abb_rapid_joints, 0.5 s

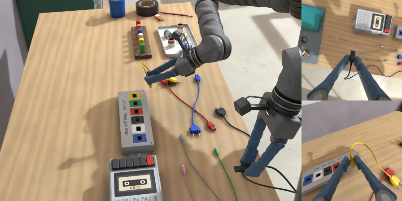R joints 76 58 -98 136 54 -119 -34, 534 -305 116, 78 -34 -52, -41 -91 -1, 18. L joints 100 68 -80 133 129 -114 96, 430 275 236, 29 -3 -96, -11 -99 0, 18. Camera 751 861 883, -15 -80 -59, -98 21 -4
T_ROB_R: MoveAbsJ [75.9,58.1,-98.5,135.6,54.0,-119.4,-34.3], vmax, fine, tool0;
T_ROB_R: g_MoveTo 17.7;
T_ROB_L: MoveAbsJ [100.3,68.0,-80.2,132.9,128.7,-113.5,96.2], vmax, fine, tool0;
T_ROB_L: g_MoveTo 18.3;

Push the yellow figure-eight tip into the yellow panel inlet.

T_ROB_R: MoveAbsJ [75.2,68.7,-108.9,129.3,6.7,-81.4,-50.2], vmax, fine, tool0;
T_ROB_R: g_MoveTo 0.1;
T_ROB_L: MoveAbsJ [100.4,67.9,-80.3,132.8,128.8,-113.7,96.4], vmax, fine, tool0;
T_ROB_L: g_MoveTo 0.0;
